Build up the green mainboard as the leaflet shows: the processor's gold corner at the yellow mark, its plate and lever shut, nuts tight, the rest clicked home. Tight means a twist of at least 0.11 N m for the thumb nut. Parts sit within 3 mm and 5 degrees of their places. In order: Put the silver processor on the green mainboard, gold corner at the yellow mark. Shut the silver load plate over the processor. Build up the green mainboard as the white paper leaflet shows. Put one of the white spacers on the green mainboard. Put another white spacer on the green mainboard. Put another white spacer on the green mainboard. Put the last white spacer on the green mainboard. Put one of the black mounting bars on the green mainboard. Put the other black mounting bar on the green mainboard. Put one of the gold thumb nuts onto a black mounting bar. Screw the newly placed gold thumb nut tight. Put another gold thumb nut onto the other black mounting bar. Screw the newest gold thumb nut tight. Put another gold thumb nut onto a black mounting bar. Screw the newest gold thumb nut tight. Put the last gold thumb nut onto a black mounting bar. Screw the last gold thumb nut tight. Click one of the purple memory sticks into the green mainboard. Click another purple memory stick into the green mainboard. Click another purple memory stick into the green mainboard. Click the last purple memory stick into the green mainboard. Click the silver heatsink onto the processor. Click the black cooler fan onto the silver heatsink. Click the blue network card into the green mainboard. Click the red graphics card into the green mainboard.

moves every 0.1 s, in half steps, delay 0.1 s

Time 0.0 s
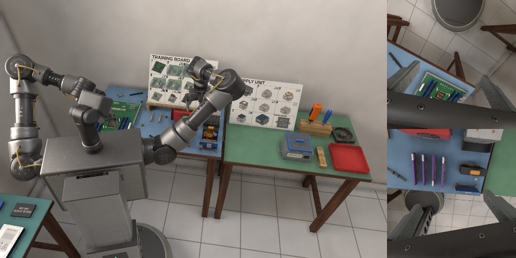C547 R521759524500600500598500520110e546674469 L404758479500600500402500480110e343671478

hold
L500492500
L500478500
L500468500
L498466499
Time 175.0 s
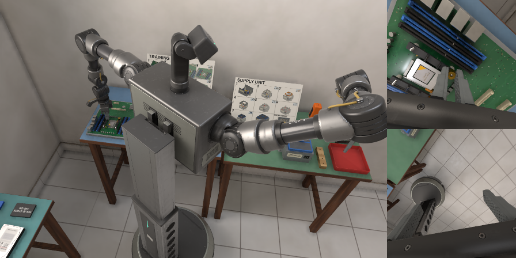C547 R647710428500600500574500433110e617625374 L382816561500600500484500599013e383683557

L500498500498610499500
L500498500498610499500
L500498500500612500500
L500498500500610500500
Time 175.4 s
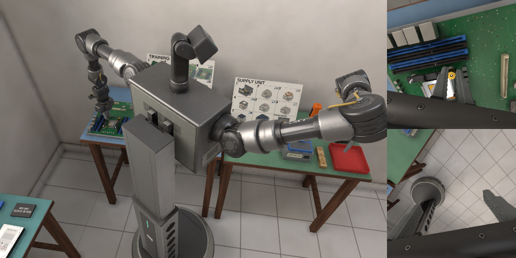C547 R647710428500600500574500433110e617625374 L382816561500600500563500578013e384683557

L500498500500608500500
L500498500500596500500
L498498499500582500500
L498498499500568500500
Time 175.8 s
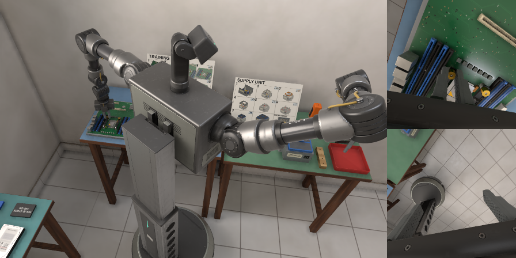C547 R647710428500600500574500433110e617625374 L382816561500600500599500510013e384683557

L498498499500556500500
L498498499500538500500
L498498499500522500500
L500500500500500500500
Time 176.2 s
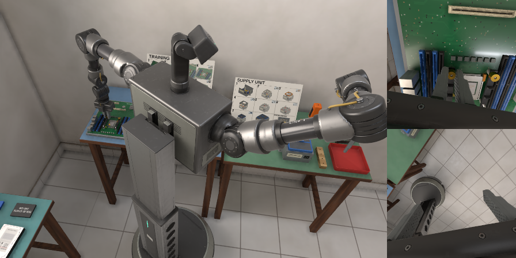C547 R647710428500600500574500433110e617625374 L382816561500600500595500469013e384683558

hold
hold
L500500500500498500500
hold
hold
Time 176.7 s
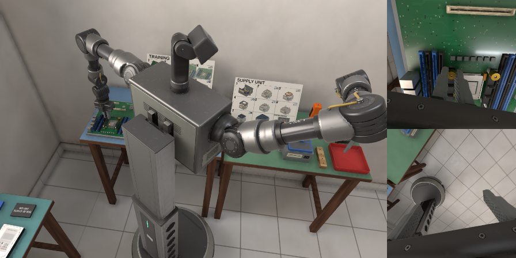C547 R647710428500600500574500433110e617625374 L382816561500600500595500469013e384683558

L500500500500504500500
L500500500500512500500
L500500500500518500500
L500500500500520500500
L500500500500516500500
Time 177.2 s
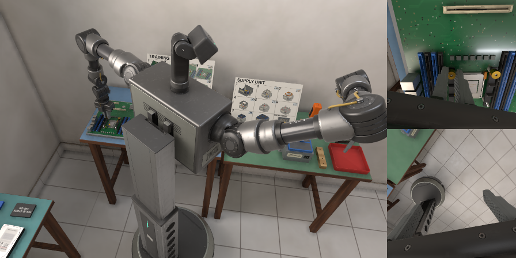C547 R647710428500600500574500433110e617625374 L382816561500600500593500463013e384683558

L500500500500512500500
L498500499500508500500
L498500499500506500500
L498500499500508500500
